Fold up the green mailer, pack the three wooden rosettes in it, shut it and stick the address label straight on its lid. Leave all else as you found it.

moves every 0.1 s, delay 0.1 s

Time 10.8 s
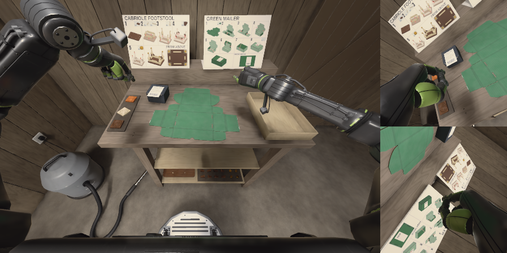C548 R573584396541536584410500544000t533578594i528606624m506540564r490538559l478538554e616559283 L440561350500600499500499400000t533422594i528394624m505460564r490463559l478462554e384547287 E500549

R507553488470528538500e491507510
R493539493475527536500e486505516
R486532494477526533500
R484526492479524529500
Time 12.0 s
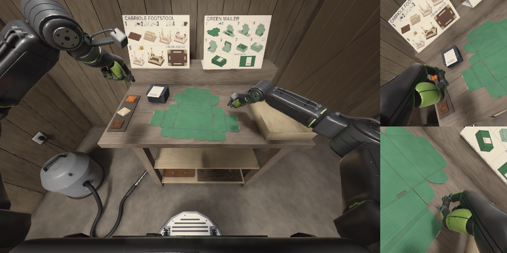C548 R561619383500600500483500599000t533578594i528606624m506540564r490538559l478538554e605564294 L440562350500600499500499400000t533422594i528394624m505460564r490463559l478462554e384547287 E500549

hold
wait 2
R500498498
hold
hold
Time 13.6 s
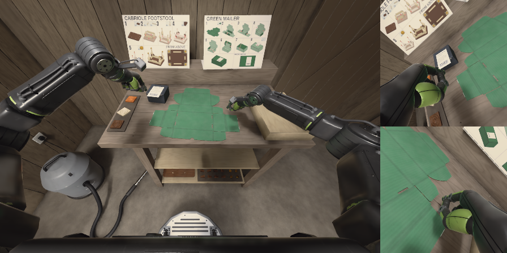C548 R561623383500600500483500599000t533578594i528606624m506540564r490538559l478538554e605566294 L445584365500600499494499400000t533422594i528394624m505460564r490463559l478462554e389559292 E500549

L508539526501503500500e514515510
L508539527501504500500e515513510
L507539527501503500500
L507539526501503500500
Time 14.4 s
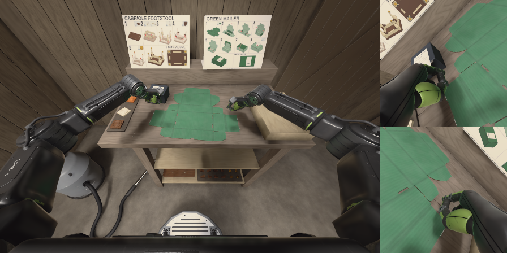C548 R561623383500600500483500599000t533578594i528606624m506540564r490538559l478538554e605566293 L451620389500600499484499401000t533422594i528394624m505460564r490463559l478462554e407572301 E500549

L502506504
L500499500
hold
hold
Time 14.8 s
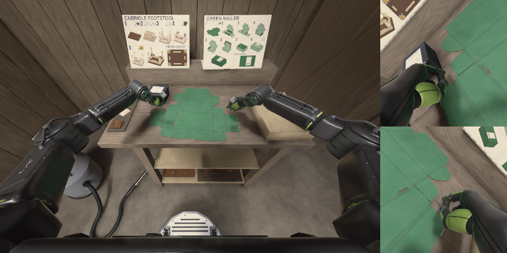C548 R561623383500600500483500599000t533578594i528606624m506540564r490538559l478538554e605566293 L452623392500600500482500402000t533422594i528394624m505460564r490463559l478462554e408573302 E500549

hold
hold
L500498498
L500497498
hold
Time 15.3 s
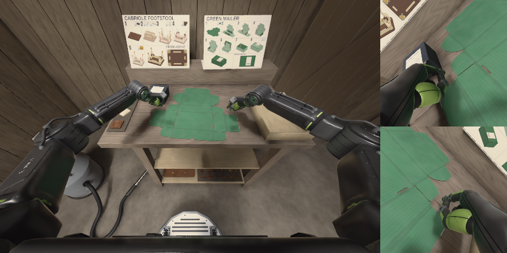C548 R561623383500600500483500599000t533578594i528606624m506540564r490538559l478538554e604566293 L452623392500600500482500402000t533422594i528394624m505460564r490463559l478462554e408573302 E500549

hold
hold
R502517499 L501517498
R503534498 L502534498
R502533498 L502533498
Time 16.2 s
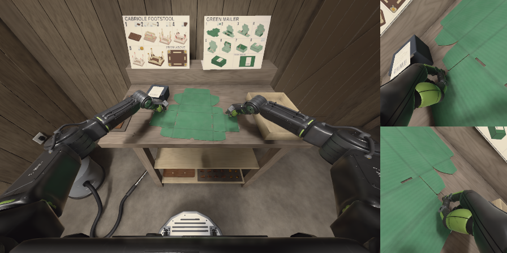C548 R562635384500600502483498599000t533578594i528608623m506540564r490538559l478538554e603572294 L453635393501600502483502402000t533422594i528392623m505460564r490463559l478462554e411579302 E500549

Ri501503497
Ri502503497 L499505498i501499497
R497505496i502502497e498497503 L500503494i501500498
R493502494i501500497 L500501488i501501499e492497497
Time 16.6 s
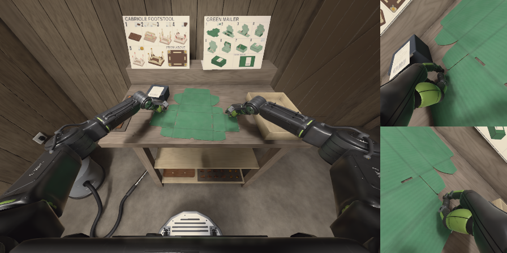C548 R561635384499600502483498599000t533578594i529612620m506540564r490538559l478538554e603572294 L453635392501600502483502402000t533422594i529388619m505460564r490463559l478462554e410579301 E500549

R490500492i501500498 L499499482i501506501
R490499489i501498499 L496499478i501504502
R492498483i501497501 L495499474
R494498478i501496502 L495499472
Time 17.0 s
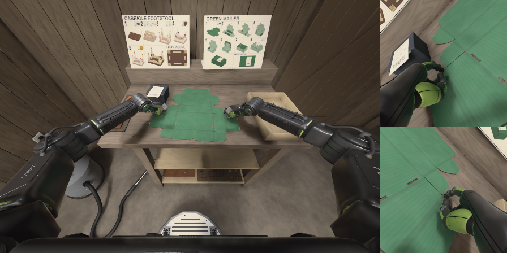C548 R558636379500600501483499599000t533578594i529614617m506540564r490538559l478538554e604572292 L452635384500600501483501402000t533422594i530388619m505460564r490463559l478462554e402579296 E500549

R495499476 L495499472i499504502
R495500477i500496502 L495500473
R495500478i500496502 L495500473i499503502
R495500478 L495501473i500500501
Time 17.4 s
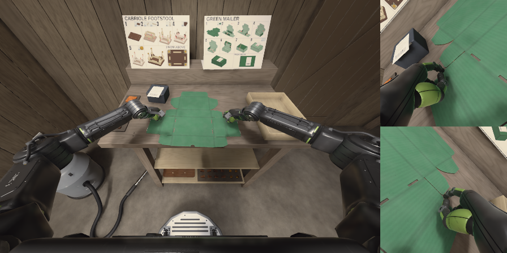C548 R556635370500600501483499599000t533578594i530612618m506540564r490538559l478538554e609572288 L450635373500600501483501402000t533422594i529389620m505460564r490463559l478462554e394580290 E500549

R495500477i499496503 L494501473i500502501
R494500477i499496503 L495501473i499504502
R495501477 L495500473e486496487
R495501477i500495502 L495500473i499505502
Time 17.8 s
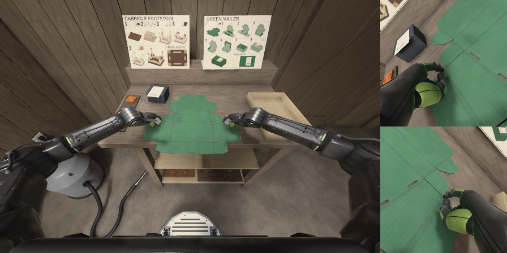C548 R554635361500600501483499599000t533578594i529611620m506540564r490538559l478538554e613572283 L448635362500600501483501402000t533422594i529388620m505460564r490463559l478462554e388580283 E500549

R495501477i500495503 L495501473i499506502
R495501478 L495501475i500506502
R497501486i500494503 L497501484
Ri500495502 L499500494i500505502
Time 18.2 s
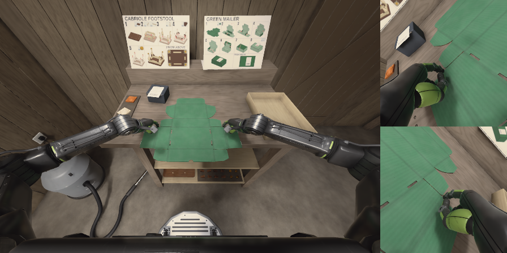C548 R552635352500600501483499599000t533578594i529611621m506540564r490538559l478538554e615573280 L446635351500600501483501402000t533422594i529390621m505460564r490463559l478462554e383579278 E500549

R502497501i500496501 L498497500
R504491503499499500500e502491502 L496491503499501500500
R510482503499495500500i500497501 L493481505500505500500
R514473502500491500500i500501500 L491473505500509500500i500499500
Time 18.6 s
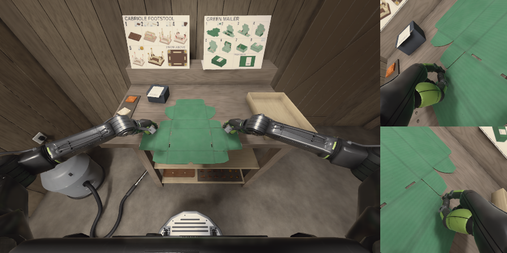C548 R553632353500600500482500598000t533578594i529607622m506540564r490538559l478538554e617569279 L445632352500600500481500402000t533422594i529394623m505460564r490463559l478462554e382576277 E500549

R517469502500489500500i500502499 L489469504500511500500i500497499
R516471501500489500500i500502499 L489470504500511500500i500497499
R510482501500493500500 L493481503500507500500i500498499
hold
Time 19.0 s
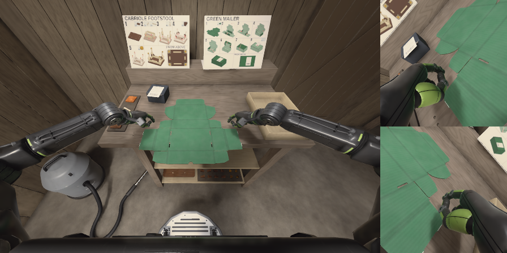C548 R560621354500600500467500594000t533578594i529609622m506540564r490538559l478538554e621563276 L441620354500600500466501406000t533422594i529391622m505460564r490463559l478462554e379570276 E500549

R501499500
R500499499
Ri500501500
Rt504503500i500507497m500499505r500500501
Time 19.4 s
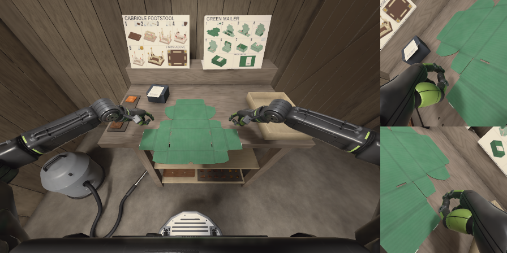C548 R560620354500600500466500594000t533578594i529609622m506540564r490538559l478538554e621563276 L441620354500600500466500406000t533422594i529391621m505460564r490463559l478462554e379570276 E500549

Rt514509497i499515492m500504534r500498519l501498506
Rt520516491i498526482m499545561r497522553l498504530
Rt517520484i498526479m498604537r493577555l488539549 L500499499
Rt509518482m499607500r492607515l482576531
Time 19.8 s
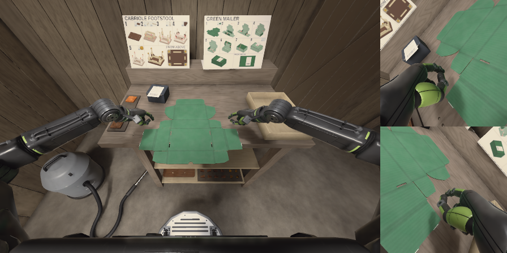C548 R560620354500600500466500594000t551590590i528631609m504562618r489544600l477536575e621563276 L441620354500600500466500406000t533422594i529391621m505460564r490463559l478462554e379570276 E500549

Rt501512485i500508492l484578498
Rt498505494
Rt499501500i500501499m500505495r500509491
R497500497501499501500l500505495 L499499500501501500500
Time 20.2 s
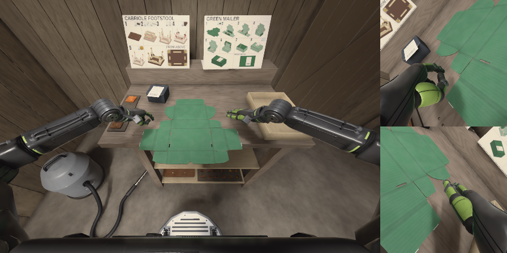C548 R560620354500600500466500594029t556604573i527644597m504652603r482642600l460619588e621563276 L441620354500600500466500406000t533422594i529391621m505460564r490463559l478462554e379570276 E500549

R484507490505497502500l500502499 L495502506503507498500
R469514481510496503500t501500500r500501500l500501499 L491505513505512495500
R461516476512495503500t501500500 L488506517507514494500
R459516475512494503500 L488505517508515494500
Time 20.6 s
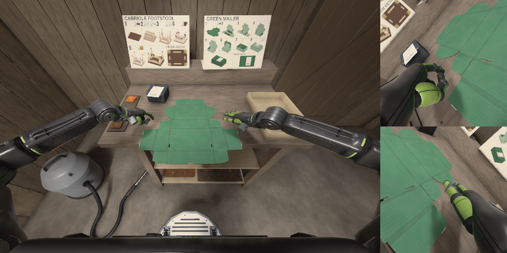C548 R551625349497599510462490592030t556604575i527644597m504654602r482645597l460622586e620568274 L438622358505600505454507411000t533422594i529391621m505460564r490463559l478462554e378571274 E500549

R459516476512494504500t499501500 L488505517508515494500
R461517477512494504500l500501500 L488506518508515494500
R462517477512494504500t501500500e487531498 L488506518508515494500
R462517477513495504500e485533497 L488505518508515494500
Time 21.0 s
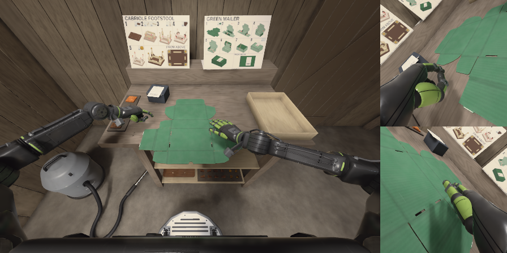C548 R533632340490596527455471585030t556604574i527644597m504654602r482645598l460623585e617581273 L433624367517598514437522425000t533422594i529391621m505460564r490463559l478462554e380575276 E500549

R463517479512495503500 L489506517508515494500
R465518482509496502500t499500500 L489507517508515494500
R471517489505498501500 L489506517508515494500
R476518496t498501500 L491505516507514494500
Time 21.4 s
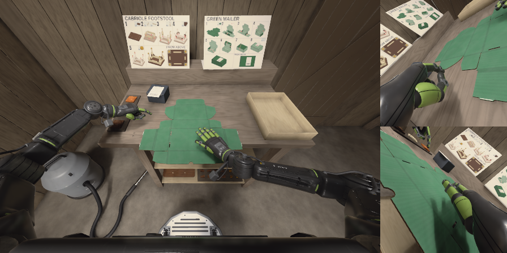C548 R517640332483590540452457576031t558603574i527644597m504654602r482645598l460623585e609595272 L429627376530593520425536444000t533422594i529391621m505460564r490463559l478462554e389582283 E500549

R478517498 L495503509505508496500
R481516498 L499500502
R489514497t499500500 L500499499500500501500
R497511498501500500500 L500498498
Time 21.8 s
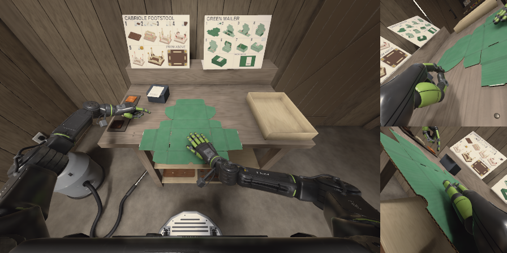C548 R508647331484590541452457576030t556604574i527644597m504654602r482645598l460623585e601603272 L427629379537590522422543454000t533422594i529391621m505460564r490463559l478462554e395583287 E500549

R501507501506500500500e498505495
R502505503511500500500t501500500
R501505504513500500500t500500501
R501504504513500500500t500500501
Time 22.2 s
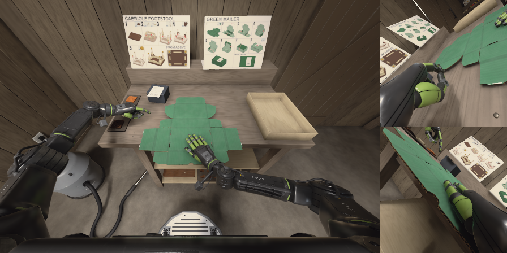C548 R508650333483585550452448571030t555604574i527644596m504654602r482645598l460623585e599607268 L427629379537591521422542454000t533422594i529391621m505460564r490463559l478462554e395583288 E500549

R502503504513500500500t501499501
R502503504514500500500t502499501
R501502505514500500500
R501502505514500499500e493507496 L505499500
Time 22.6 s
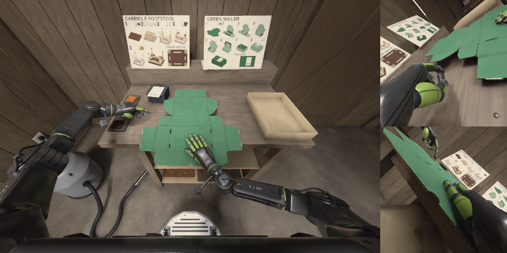C548 R508651335483573566452435559030t556604574i527644597m504654602r482645598l460623585e597611263 L427629379537591521422542454000t533422594i529391621m505460564r490463559l478462554e395583288 E500549

R501502505514500499500t498500501 L523500506500502500500
R501502505512500500500t497501501 L543502512500504500500e521500518
R501501503507500500500 L553502515500504500500e527500521
R502500501503500500500t500499500 L554502515500503501500e531500521
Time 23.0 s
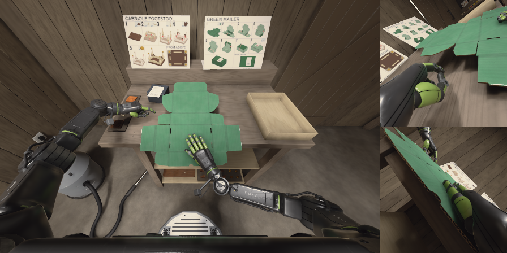C548 R508651338483560578452426546030t555604575i527644597m504654602r482645598l460623585e595613263 L439629383538591520420543457000t533422594i529391621m505460564r490463559l478462554e403583294 E500549

Rt502499500 L554502514501503501500e535500521
R501499499499500500500 L549501513501504500500e538497521
R500499497495500500500t501500500 L530498506500503500500
R500498495490500500500 L510492499500502500500
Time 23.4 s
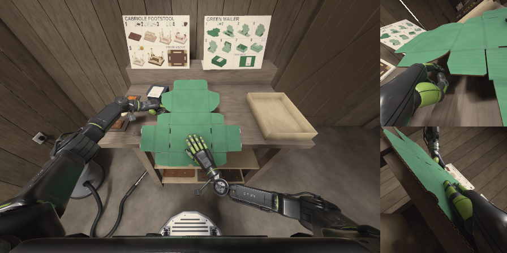C548 R508652338483560578452426547030t556604575i527644597m504654602r482645598l460623585e595613262 L461631389538591518418542461000t533422594i529391621m505460564r490463559l478462554e415583302 E500549

R500497494487500500500t500500499 L499490496501503500500i500499500
R500497494487500499500t500500499m501501499r500501499 L498489495501503500500
R500498495486500499500i500499501 L500490495500502500500
R500498495486500500500r500500499 L501492495500502500500
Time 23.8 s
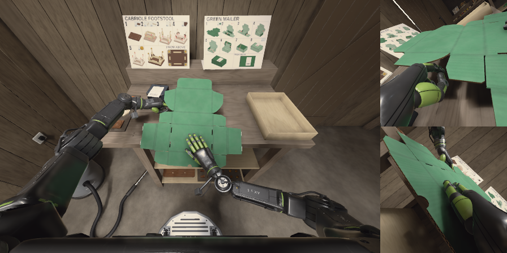C548 R508651335483573566452435559032t555604574i527645595m504657598r482647595l460623585e598610264 L461627388539591517416542465000t533422594i529390622m505460564r490463559l478462554e414582302 E500549

R500499495486500499500t500500501i500498502m501498502r500499501 L501493495500503499500
R500499496485500499500i500498503m501497503 L501493494500503500500
R501500496484500499500r500496504 L501493493500503500500
R501501496483500498500i501497503m501496505r500495505l500497503 L501493493500503500500
